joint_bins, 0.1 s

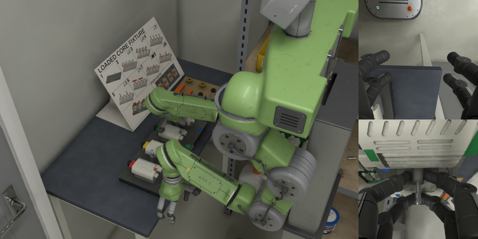R joints -21 -13 52 60 91 141 138, 457 -192 83, 0 -57 -82, 100 0 0, 14, tips 19 -15 146, 18 15 147, -18 6 146, -18 -6 146. L joints 0 -56 56 109 55 -141 -35, 276 197 103, -1 0 -100, 0 100 0, 80, tips 19 48 146, 18 -48 146, -18 -48 146, -18 48 147. Torso joints 829. Base. Camera -150 957 1355, 33 -63 -70, -89 -45 -2

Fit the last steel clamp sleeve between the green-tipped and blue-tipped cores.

128 128 128 128 128 128 128 31 128 128 128 128 129 128 128 129 128 128 127 128 128 128 128 128 128 128 128 162 128 128 128 128 128 128 128 128 128 128 128 128 128 128 128 128
